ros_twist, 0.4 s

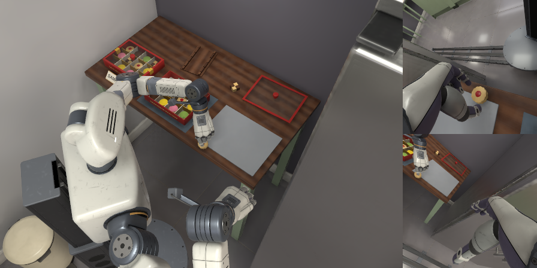R 320 -230 401, 0 0 -100, 82 57 0, 96, tips 15 -12 123, 21 106 124, 4 106 125, -13 107 122, -28 104 102. L 401 216 64, 12 11 -99, 20 97 13, 30, tips 15 -16 124, 15 -78 125, 6 -43 74, -10 -40 66, -22 -39 60. Base. Camera 167 -507 1238, 17 52 -83, 94 -33 -1

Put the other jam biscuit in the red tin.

right_twist: {linear: {x: 0.000, y: 0.000, z: 0.000}, angular: {x: 0.00, y: 0.00, z: 0.00}}
right_gripper: {position: 0.096}
right_thumb: {thumb_x: 0.000, thumb_y: 0.000, thumb_z: 0.000}
right_index: {index_x: 0.000, index_y: 0.000, index_z: 0.000}
right_middle: {middle_x: 0.000, middle_y: 0.000, middle_z: 0.000}
right_ring: {ring_x: 0.000, ring_y: 0.000, ring_z: 0.000}
right_little: {little_x: 0.000, little_y: 0.000, little_z: 0.000}
left_twist: {linear: {x: 0.002, y: -0.014, z: -0.055}, angular: {x: 0.03, y: -0.02, z: 0.00}}
left_gripper: {position: 0.030}
left_thumb: {thumb_x: 0.000, thumb_y: 0.000, thumb_z: 0.000}
left_index: {index_x: 0.000, index_y: 0.000, index_z: 0.000}
left_middle: {middle_x: 0.000, middle_y: 0.000, middle_z: 0.000}
left_ring: {ring_x: 0.000, ring_y: 0.000, ring_z: 0.000}
left_little: {little_x: 0.000, little_y: 0.000, little_z: 0.000}
cmd_vel: {linear: {x: 0.000, y: 0.000}, angular: {z: 0.000}}
